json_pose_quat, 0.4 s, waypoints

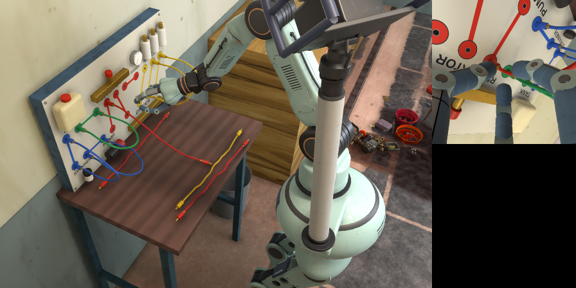R 594 31 1061, 80 44 -40, -51 86 -8, 20, tips 0 -18 147, 16 9 147, -16 9 147. Base. Camera -132 911 1948, 32 -64 -70, -89 -45 1
{"arm": {"position": [0.594, 0.031, 1.061], "rotation": [0.535, -0.243, 0.801, 0.110], "gripper": 0.020, "thumb": [0.000, -0.018, 0.147], "index": [0.016, 0.009, 0.147], "middle": [-0.016, 0.009, 0.147]}, "base": [0.000, 0.000, 0.000]}

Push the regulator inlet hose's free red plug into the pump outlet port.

{"arm": {"position": [0.562, 0.020, 1.040], "rotation": [0.416, -0.075, 0.904, 0.070], "index": [0.015, 0.009, 0.147], "middle": [-0.015, 0.009, 0.147]}}
